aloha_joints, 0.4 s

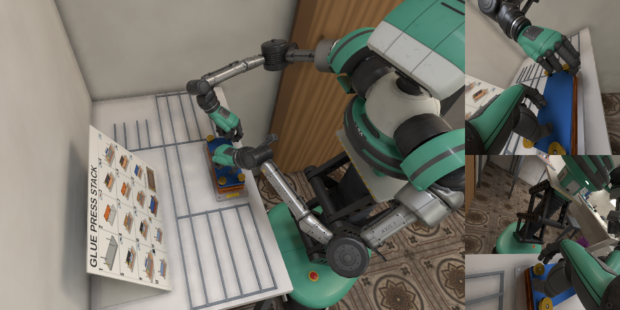R joints 58 50 -55 85 101 -108 -111, 422 -250 81, -1 1 -100, -82 57 1, 37, tips 15 21 124, 23 73 125, 6 73 125, -10 40 66, -21 39 59. L joints 56 18 -67 98 43 -59 15, 463 -121 76, 6 -10 -99, -57 82 -11, 37, tips 15 -21 124, 23 -72 125, 6 -73 125, -10 -40 66, -22 -39 60. Torso joints 265. Base. Camera 654 490 948, -20 -59 -78, -97 25 6
[0.976, 0.312, -1.175, 1.717, 0.744, -1.037, 0.269, 0.39, 0.015, -0.021, 0.124, 0.023, -0.072, 0.125, 0.006, -0.073, 0.125, -0.010, -0.040, 0.066, -0.022, -0.039, 0.060, 1.019, 0.865, -0.955, 1.483, 1.767, -1.893, -1.938, 0.39, 0.015, 0.021, 0.124, 0.023, 0.073, 0.125, 0.006, 0.073, 0.125, -0.010, 0.040, 0.066, -0.021, 0.039, 0.059, 0.265, 0.000, 0.000, 0.000]

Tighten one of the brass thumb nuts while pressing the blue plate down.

[0.961, 0.314, -1.182, 1.706, 0.728, -1.010, 0.268, 0.37, 0.017, -0.023, 0.124, 0.023, -0.072, 0.125, 0.006, -0.072, 0.125, -0.010, -0.040, 0.067, -0.021, -0.039, 0.060, 1.024, 0.859, -0.960, 1.472, 1.760, -1.900, -1.946, 0.39, 0.015, 0.020, 0.124, 0.024, 0.073, 0.125, 0.006, 0.073, 0.125, -0.010, 0.040, 0.066, -0.021, 0.039, 0.060, 0.264, 0.000, 0.000, 0.000]
